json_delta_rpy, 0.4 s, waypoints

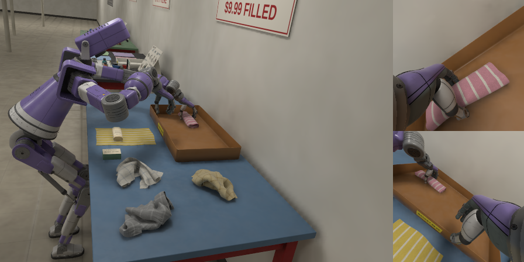R 480 -232 171, -2 7 -100, 99 10 -1, 39, tips 15 20 124, 21 74 126, 4 74 125, -13 74 122. L 729 35 27, 3 -3 -100, -100 5 -4, 67, tips 15 -6 124, 21 -88 125, 4 -88 125, -13 -88 122. Base. Camera 29 -1693 694, 38 85 -37, 92 -36 12

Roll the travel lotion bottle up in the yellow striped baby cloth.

{"right": {"thumb": {"thumb_x": 0.1, "thumb_y": -0.3, "thumb_z": 0.0}, "index": {"index_x": 0.0, "index_y": 0.1, "index_z": 0.0}, "middle": {"middle_x": 0.0, "middle_y": -0.3, "middle_z": 0.0}, "ring": {"ring_x": 0.0, "ring_y": -0.3, "ring_z": 0.0}}, "left": {"position": {"x": -4.4, "y": 0.5, "z": 50.7}, "rotation": {"roll": 0.0, "pitch": 0.1, "yaw": 0.0}, "grip": 0.72, "thumb": {"thumb_x": 0.0, "thumb_y": 0.9, "thumb_z": 0.0}, "index": {"index_x": 0.0, "index_y": -0.1, "index_z": -0.1}, "middle": {"middle_x": 1.0, "middle_y": -0.3, "middle_z": 0.0}, "ring": {"ring_x": 0.0, "ring_y": -0.3, "ring_z": 0.0}}, "base": {"forward": -0.1, "left": 0.0, "turn_left": 0.0}}
